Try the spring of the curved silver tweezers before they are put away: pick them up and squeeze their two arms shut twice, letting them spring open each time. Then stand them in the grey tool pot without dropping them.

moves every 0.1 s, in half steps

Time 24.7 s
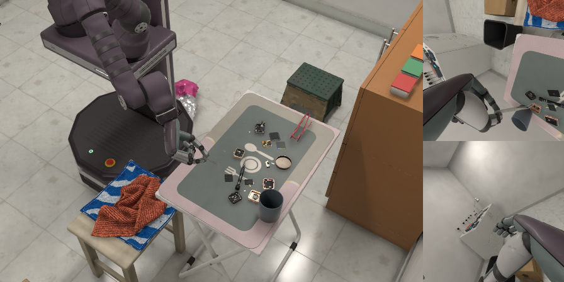C550 R322728546576525440438500422114t515476637i521609641m504609641r487610636l472611618e325664666 L496776462583554484546451574000t515466640i515453641m507464574r491466564l478467558e410680543

L622460461468476556500
L622464464469482553500e693476517
L621466465469486548500e667498513
L619470463470492542500e638518497
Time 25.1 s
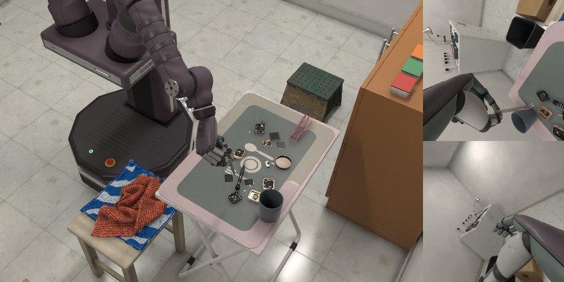C550 R322728546576525440438500422114t515476637i521609641m504609641r487610636l472611618e325665666 L515772456566573482548478585000t515466640i515453641m507464574r491466564l478467558e440675544

L622476461470498537500e612540477
L625482458471502528500e598556462
L627490457474508518500e591572453
L620500460480512511500
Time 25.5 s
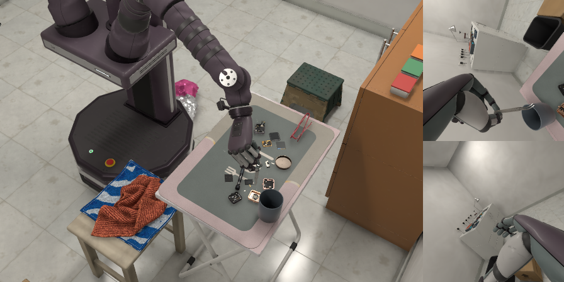C550 R322728546576525440438500422114t515476637i521609641m504609641r487610636l472611618e325665666 L534769448555579471550498587000t515466640i515453641m507464574r491466564l478467558e457683539

L603508466487514503500
L581512473493512498500
L555512482496510495500
L535510490498506494500
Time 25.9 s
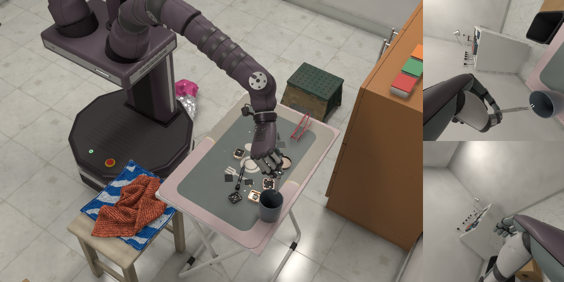C550 R322728546576525440438500422114t515476637i521609641m504609641r487610636l472611618e325665666 L547771443553577465555500583000t515466640i515453641m507464574r491466564l478467558e467694533

hold
hold
hold
hold
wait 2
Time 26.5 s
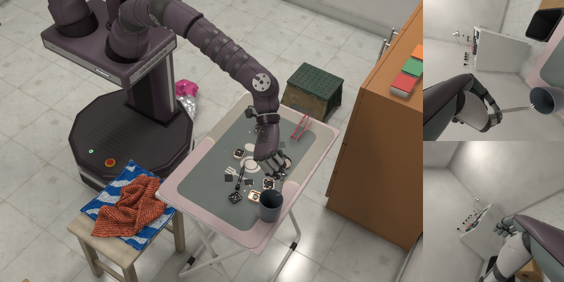C550 R322728546576525440438500422114t515476637i521609641m504609641r487610636l472611618e325665666 L549771442554576464556500583000t515466640i515453641m507464574r491466564l478467558e468696532

L497496503
hold
hold
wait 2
Lt500490497i502509496m500500499r500500499l500499499
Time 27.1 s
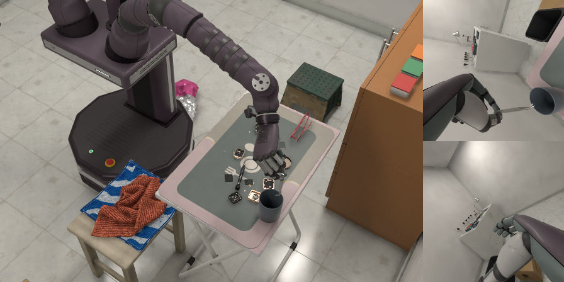C550 R322728546576525440438500422114t515476637i521609641m504609641r487610636l472611618e325665666 L549771442554576464556500583000t515466640i515453641m507464574r491466564l478467558e468696532

Lt501485495i503514494m500499497r500499498l500499498
Lt501482494i503516492m500500496r500499497l500499497
Lm500500496r500499497
Lm500499496r500499497l500499497
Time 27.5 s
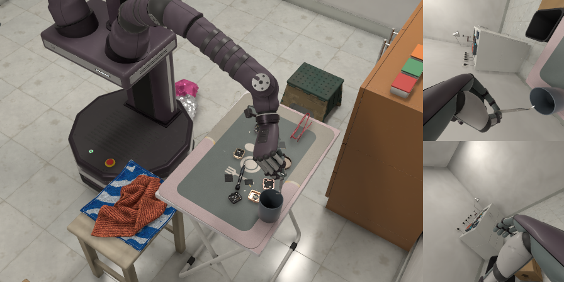C550 R322728546576525440438500422114t515476637i521609641m504609641r487610636l472611618e325665666 L549771442554576464556500583000t515465640i515454641m507464569r491465561l478466554e468696532

Lm500499497r499499497
hold
hold
Lm500500499r500499499l499499499
hold
L500496503
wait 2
Lt501487496i502512495
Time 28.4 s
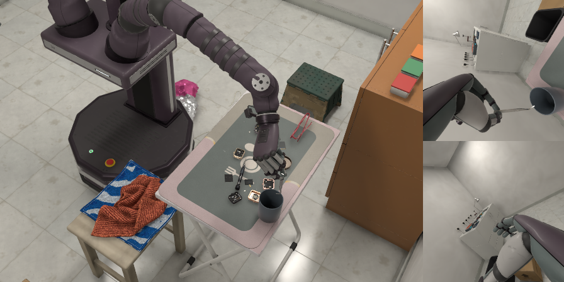C550 R322728546576525440438500422114t515476637i521609641m504609641r487610636l472611618e325665666 L549771442554576464556500583000t515465640i515454641m507463566r490463558l477464552e468696532

Lt501490497i502509496
Lt501492498i501507497
Lt501494498i501506498m500500501r500501501l500501501
Lt501495498i501505498m500501502r500502503l501501502
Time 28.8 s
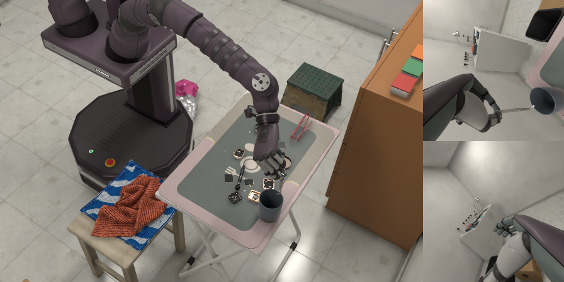C550 R322728546576525440438500422114t515476637i521609641m504609641r487610636l472611618e325665666 L549771442554576464556500583000t515466640i515453641m507463566r491464558l477465552e468696532

Li501504498m500501504r500502504l501502503
Lt500496499m500501505r501501504l501501504
Lm500501505r501501504l500501504
Li500504499l500501503
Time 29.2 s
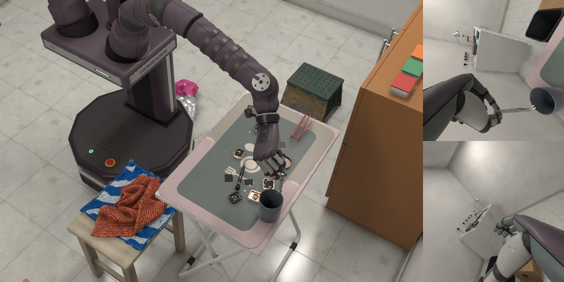C550 R322728546576525440438500422114t515476637i521609641m504609641r487610636l472611618e325665666 L549771442554576464556500583000t515466640i515452641m507465572r491466563l478467557e468696532

Lt500496499m499500503r500501503l500501502
Ll500501502
Lt500497499m500500502r500501502
Lm500500502
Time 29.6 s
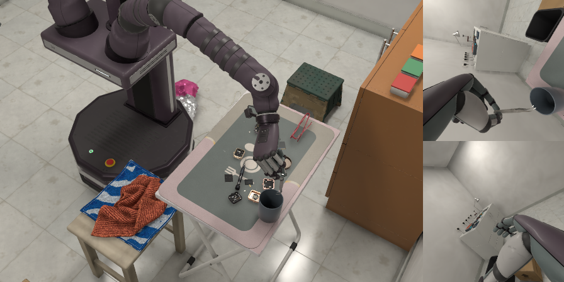C550 R322728546576525440438500422114t515476637i521609641m504609641r487610636l472611618e325665666 L549771442554576464556500583000t515466640i515452642m507465575r491467566l478468559e468696532

Ll500500501
Lr500500501
Lm500500501
Lt501492498i501507497
Lt501487496i502512494m500500498r500499498l500499498
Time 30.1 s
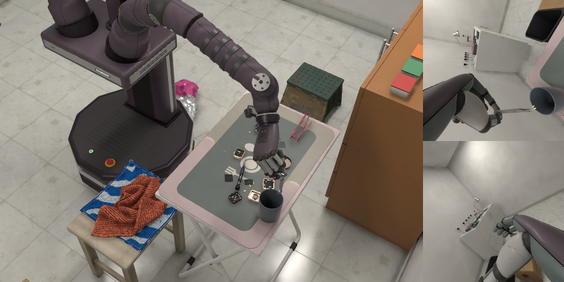C550 R322728546576525440438500422114t515476637i521609641m504609641r487610636l472611618e325665666 L549771442554576464556500583000t515466640i515453641m507465577r491467567l478468560e468696532

Lt502482494i503517491m500500496r500500496l500499497
Lr500499496
Li503516492m500500496r500499497l500499497
Lm500500496r500499497l500499497
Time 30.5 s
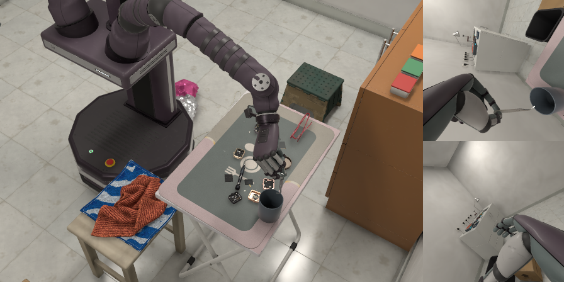C550 R322728546576525440438500422114t515476637i521609641m504609641r487610636l472611618e325665666 L549771442554576464556500583000t515465639i515454641m507464572r491466562l478466556e468696532

Lm500500496r500499497
Lm500500496r499499497l500499497
hold
Lm500499497r500499498l499499498
Lt501486496i502514494r500499498
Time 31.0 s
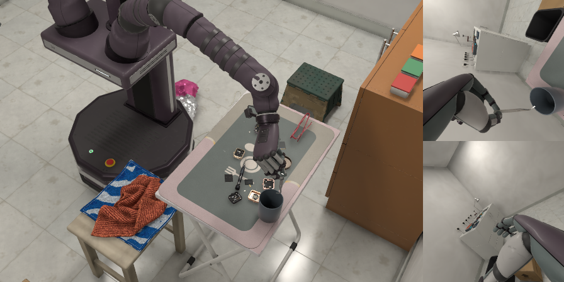C550 R322728546576525440438500422114t515476637i521609641m504609641r487610636l472611618e325665666 L549771442554576464556500583000t515465639i515454641m507464566r491464558l477465552e468696532

Lt501489497i502510496m500498498
Lt501491498i502508497
Lt500493498i501507497m500500501r500500501
Lt501495498i501506497m500501503r500501502l500501501
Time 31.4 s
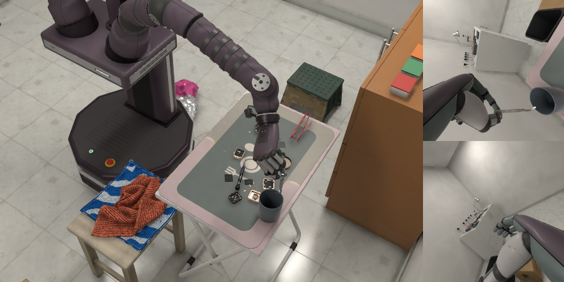C550 R322728546576525440438500422114t515476637i521609641m504609641r487610636l472611618e325665666 L549771442554576464556500583000t515466640i515453641m507463566r491464558l477465552e468696532

Lt500495499i500505498m499501504r500501503l501501503
Lt501496499m499501504r500501504l501501504
Lt500496499i500504498m500501504r500501504l501501504
Li501504498m500501504r500501504l500501503
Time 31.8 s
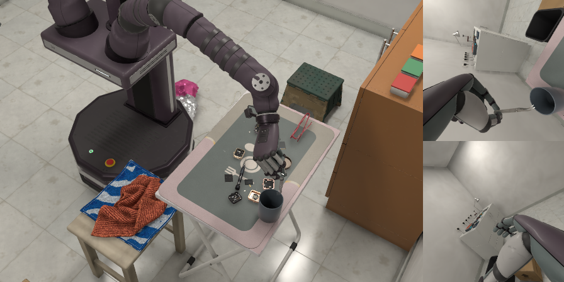C550 R322728546576525440438500422114t515476637i521609641m504609641r487610636l472611618e325665666 L549771442554576464556500583000t515466640i515452641m507464571r491466563l478466557e468696532

Lm500500504r500501503l500501502
Li501504499m500500503l500501502
Lt500497499m500500503r500501502
hold
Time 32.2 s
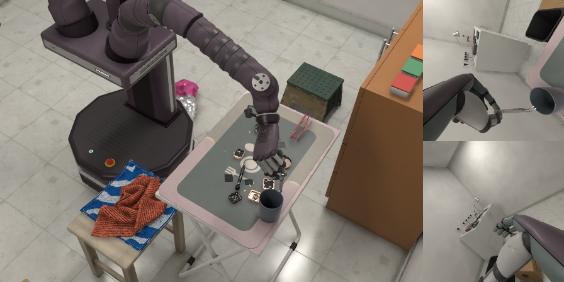C550 R322728546576525440438500422114t515476637i521609641m504609641r487610636l472611618e325665666 L549771442554576464556500583000t515466640i515452642m507465575r491467566l478468559e468696532

Ll500500501
Lm500500501r500500501
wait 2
L500502503
L500508503497500503500t501495499m500500499r500500499
L501522504493500503500i501505498l500500499
